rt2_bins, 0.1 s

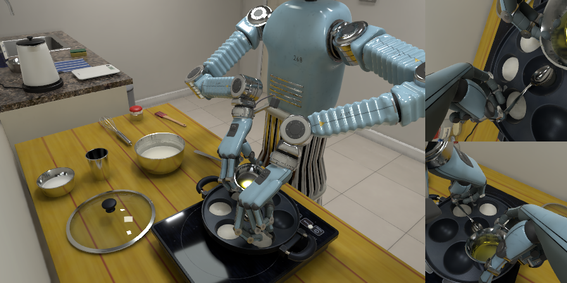R 422 175 937, -40 32 -86, 91 19 -36, 83, tips 16 35 127, 27 137 127, 7 132 127, -10 65 58, -22 62 51. L 507 326 909, -18 45 -87, -91 25 32, 15, tips 16 -73 126, 26 -104 128, 7 -104 127, -8 -63 70, -21 -61 62. Camera 902 665 1458, -51 -69 -52, -81 59 0

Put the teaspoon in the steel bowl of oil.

0 128 128 128 128 128 128 94 128 128 128 128 128 128 128 128 128 128 128 128 128 128 128 127 128 129 128 128 128 217 128 128 128 128 128 128 128 128 128 127 128 128 128 128 128
